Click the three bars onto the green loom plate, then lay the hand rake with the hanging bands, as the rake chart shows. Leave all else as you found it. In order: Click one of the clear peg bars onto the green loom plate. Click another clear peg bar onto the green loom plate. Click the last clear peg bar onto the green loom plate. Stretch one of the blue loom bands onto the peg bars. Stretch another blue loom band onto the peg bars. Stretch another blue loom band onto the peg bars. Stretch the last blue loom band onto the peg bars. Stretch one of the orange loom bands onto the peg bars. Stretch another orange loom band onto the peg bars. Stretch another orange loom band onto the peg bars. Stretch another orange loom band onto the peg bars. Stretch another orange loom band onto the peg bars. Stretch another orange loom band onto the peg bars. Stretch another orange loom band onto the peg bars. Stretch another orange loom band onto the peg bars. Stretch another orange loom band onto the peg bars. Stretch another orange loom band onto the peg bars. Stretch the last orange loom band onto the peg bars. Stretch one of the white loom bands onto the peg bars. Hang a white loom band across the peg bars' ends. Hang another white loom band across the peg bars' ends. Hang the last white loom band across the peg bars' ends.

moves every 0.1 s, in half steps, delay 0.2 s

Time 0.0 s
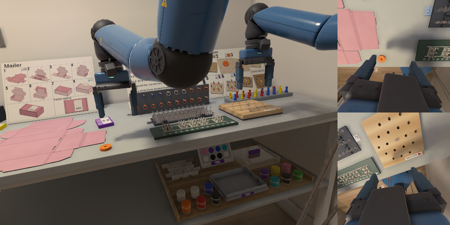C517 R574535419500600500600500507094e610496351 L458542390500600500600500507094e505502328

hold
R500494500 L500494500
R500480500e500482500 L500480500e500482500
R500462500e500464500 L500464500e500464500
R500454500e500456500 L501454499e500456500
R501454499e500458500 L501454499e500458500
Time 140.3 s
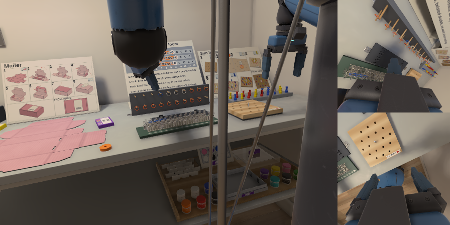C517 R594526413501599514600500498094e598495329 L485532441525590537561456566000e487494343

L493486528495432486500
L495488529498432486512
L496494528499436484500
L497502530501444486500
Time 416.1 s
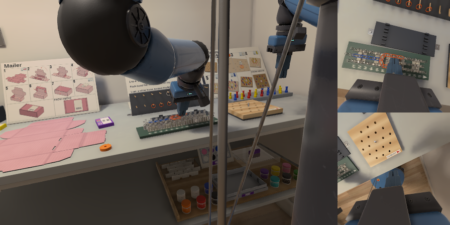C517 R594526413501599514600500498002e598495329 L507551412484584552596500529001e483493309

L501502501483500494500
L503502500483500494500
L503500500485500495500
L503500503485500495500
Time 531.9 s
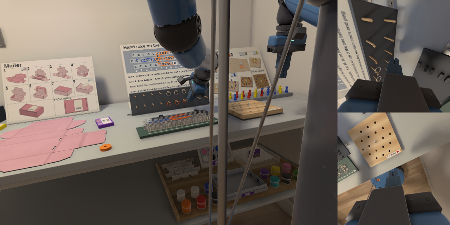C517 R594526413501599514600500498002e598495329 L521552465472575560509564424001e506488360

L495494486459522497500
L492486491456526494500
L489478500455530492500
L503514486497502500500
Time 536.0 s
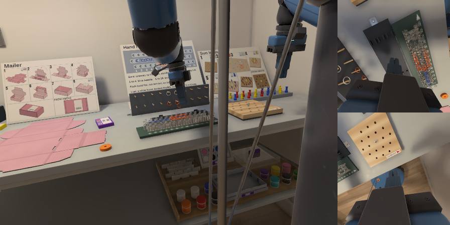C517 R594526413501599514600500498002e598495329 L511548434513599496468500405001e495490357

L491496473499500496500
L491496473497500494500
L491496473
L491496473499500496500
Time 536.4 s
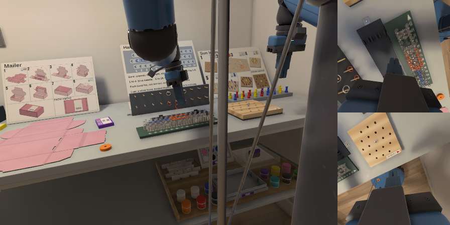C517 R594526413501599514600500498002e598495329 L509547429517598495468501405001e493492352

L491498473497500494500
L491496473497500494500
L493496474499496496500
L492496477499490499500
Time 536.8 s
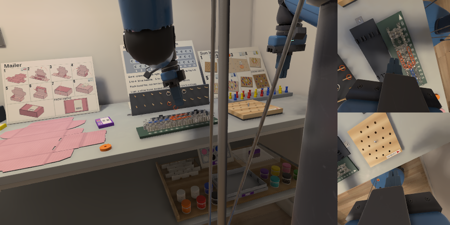C517 R594526413501599514600500498002e598495329 L507547423521598493468500405001e492493347

L494498481500476503500
L496500487504462507500
L497500494507450510500
L499500499508440512500
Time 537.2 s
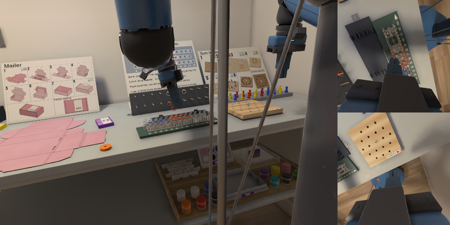C517 R594526413501599514600500498002e598495329 L506546418523597494474500403001e491494341

L497500500509436510500
L496500496511434506500
L496500490513434505500
L495498494515436502500
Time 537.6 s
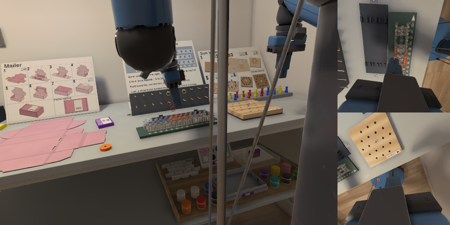C517 R594526413501599514600500498002e598495329 L505546418514599509520506402001e491495333

L495498494517434498500
L493498490519434497500
L490494495520438495500
L492496491522436491500
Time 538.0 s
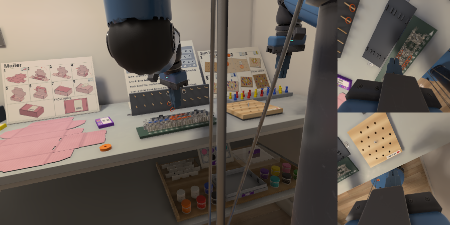C517 R594526413501599514600500498002e598495330 L504546417505597525565516425001e491495323

L490496493523438490500
L490496493525440488500
L490496493526442484500
L492496491528442483500
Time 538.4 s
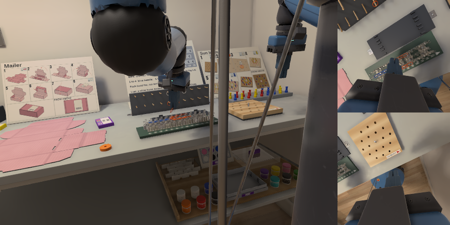C517 R594526412501599514600500498002e598495329 L502545416495592540592520466001e488494314

L492498488526448481500
L492496491525454483500
L493500493518468487500
L495508491515474489500
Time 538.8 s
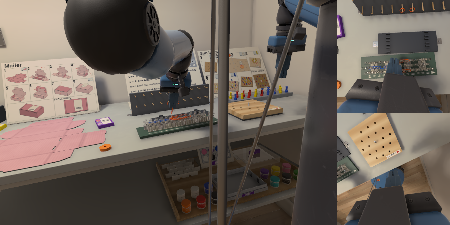C517 R594526413501599514600500498002e598495329 L500544414486583554599510511001e485493306

L496516487512476489500
L499522484
L500500506
hold
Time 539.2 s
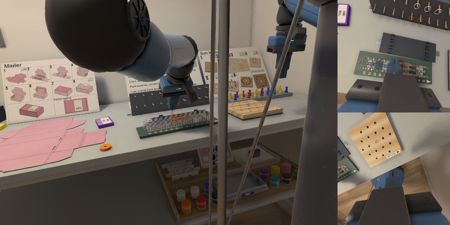C517 R594526413501599514600500498002e598495330 L499545414482579559596501528001e483492303

hold
hold
hold
hold
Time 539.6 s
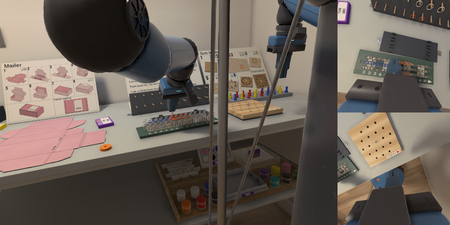C517 R594526413501599514600500498002e598495329 L499546413482579559596500529001e483492303

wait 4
L501506499501500499500
L501510501
L500514500503500500500
L501512499
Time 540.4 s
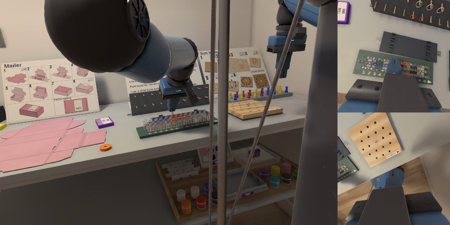C517 R594526413501599514600500498002e598495329 L499546413482579559596500529001e483492303

L503514497
L506518497
L509520498
L511522498
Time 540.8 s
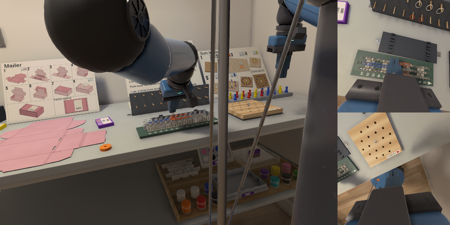C517 R594526413501599514600500498002e598495329 L499547414482577561596499529001e483492303

L511518498494500500500
L507500505497498500500
L508500506496500498500
L511500506496500498500
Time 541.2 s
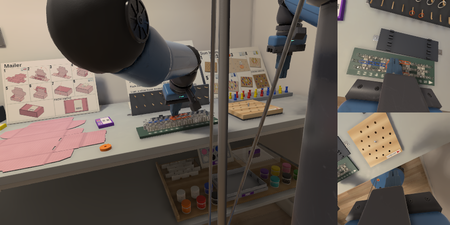C517 R594526412501599514600500498002e598495329 L501550414482578560596500529001e483492305

L510500505496500498500
L508498506496500498500
hold
hold
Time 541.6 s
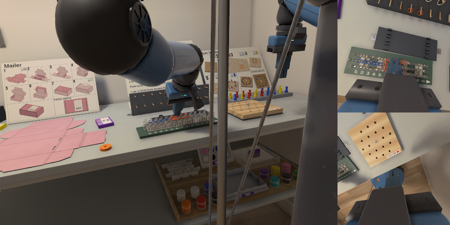C517 R594526412501599514600500498002e598495329 L503551414483580557596500529001e483493307

hold
hold
hold
L501500499
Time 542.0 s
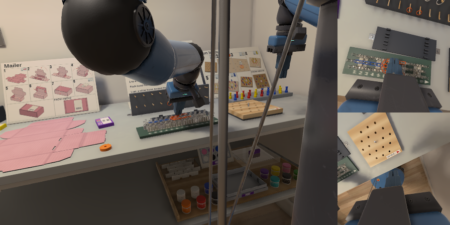C517 R594526413501599514600500498002e598495330 L504551415483581556596500529001e484493308

L501500501496500498500
L501502501489500497500
L503502503486498497500
L503500503485498495500
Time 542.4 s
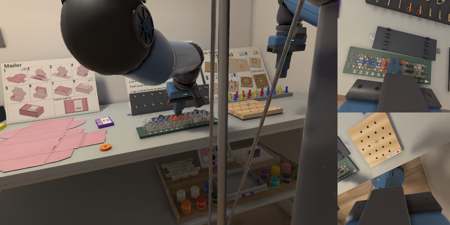C517 R594526413501599514600500498002e598495329 L504551415484582555596500529001e484493309

L504502504483500494500
L504502507483500494500
L504502504485500495500
L504502502485500495500
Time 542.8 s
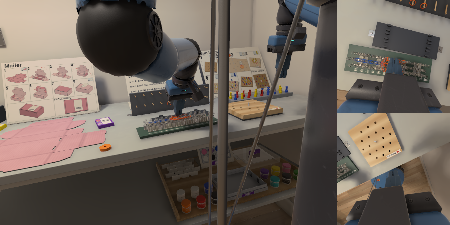C517 R594526412501599514600500498002e598495329 L504551415486588546596500530001e486494313

L503502500485500495500
L501502501485500495500
L501502501485500495500
L503502503483500494500
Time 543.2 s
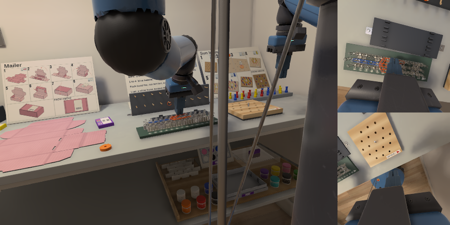C517 R594526413501599514600500498002e598495330 L505551416490593535596500530001e489495319

L506502503483500494500
L503502503485500495500
L504502502485500495500
L504502502485500495500
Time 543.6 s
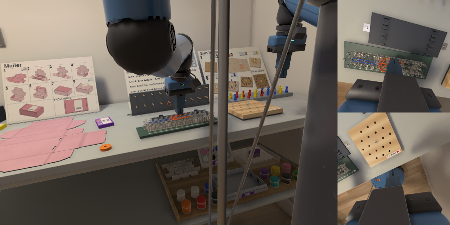C517 R594526413501599514600500498002e598495329 L506552416493597524596499530001e491495325

L504502502485500495500
L504502502485500495500
L504502502485500495500
L504502502487500495500
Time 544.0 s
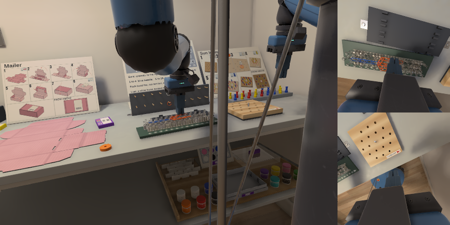C517 R594526413501599514600500498002e598495329 L506552417497599511596500530001e492495332

L504502499492500497500
L503502494496500498500
L505502490499502499500
L506500489500506500500
